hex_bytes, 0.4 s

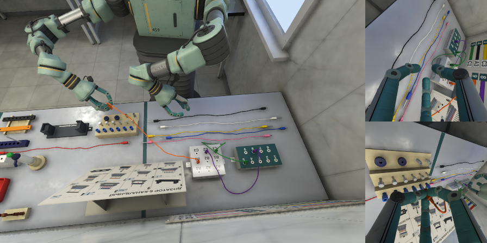R -342 628 396, 58 79 -20, 76 -61 -22, 4, tips 0 -7 142, 11 4 143, -10 3 143. L 1 628 380, 68 71 -19, 68 -71 -18, 28, tips 0 22 147, 19 -11 147, -19 -11 147. Base. Camera 777, 0 89 45, 100 0 0

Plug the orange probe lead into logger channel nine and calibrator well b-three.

8037E17F87F8802802E848008008008008008008008008007FC7EF7E97F5800801CD48008008008008008008008008007F89B98D8
